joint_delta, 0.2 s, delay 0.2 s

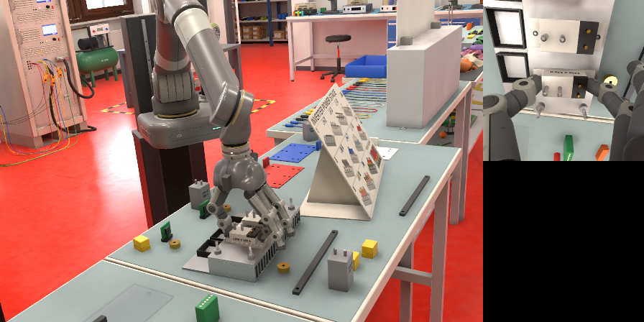R joints 11 43 8 85 -22 61 -59, 683 -58 76, 0 1 -100, 75 66 1, 57, tips 0 -40 176, 30 95 176, 0 40 178, -30 95 176. Torso joints 724. Base. Camera 1642 -448 606, -87 36 -34, 41 91 -8

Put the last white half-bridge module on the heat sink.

R498505499495497507499511t500494500i500508496m500505500r500508495 B500500500
